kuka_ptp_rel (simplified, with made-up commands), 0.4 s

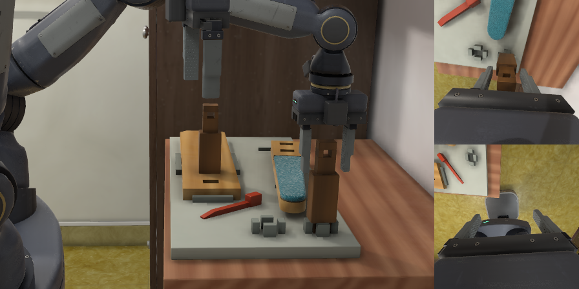R joints -26 11 10 93 -18 89 39, 365 -94 313, 0 0 -100, 0 -100 0, 110. L joints -26 59 -12 51 -9 78 106, 606 28 142, 0 0 -100, 99 -10 0, 57. Torso joints 512. Camera 169 -962 483, 24 93 -28, 97 -24 2

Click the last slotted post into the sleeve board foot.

L: PTP_REL {A1 0.00, A2 0.10, A3 0.02, A4 -0.27, A5 0.04, A6 0.37, A7 0.01}
L: GRIP(11.5)
